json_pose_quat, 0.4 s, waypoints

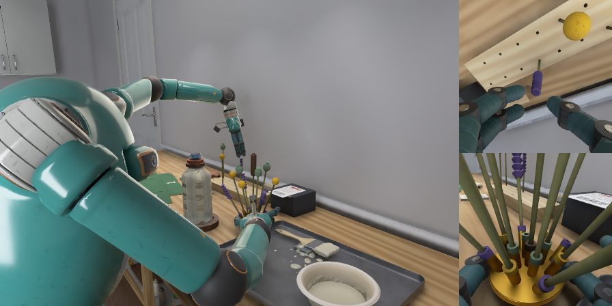R 478 216 34, 26 94 -21, 96 -23 14, 88, tips 0 -56 150, 12 76 146, -12 24 146. L 514 545 176, 19 -12 -97, 15 98 -9, 24, tips 0 21 146, 12 -20 147, -12 -20 147. Base. Camera 211 -711 447, 20 96 -21, 98 -21 -3
{"right": {"position": [0.478, 0.216, 0.034], "rotation": [0.344, -0.584, -0.516, -0.524], "gripper": 0.088, "thumb": [0.000, -0.056, 0.150], "index": [0.012, 0.076, 0.146], "middle": [-0.012, 0.024, 0.146]}, "left": {"position": [0.514, 0.545, 0.176], "rotation": [0.102, 0.070, 0.991, -0.052], "gripper": 0.024, "thumb": [0.000, 0.021, 0.146], "index": [0.012, -0.020, 0.147], "middle": [-0.012, -0.020, 0.147]}, "base": [0.000, 0.000, 0.000]}

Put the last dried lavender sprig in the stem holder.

{"right": {"position": [0.478, 0.216, 0.033], "rotation": [0.344, -0.585, -0.515, -0.523], "gripper": 0.073, "thumb": [0.000, -0.052, 0.151], "middle": [-0.012, 0.019, 0.144]}, "left": {"position": [0.516, 0.546, 0.159], "rotation": [0.093, 0.070, 0.992, -0.057], "gripper": 0.023, "thumb": [0.000, 0.021, 0.145]}}
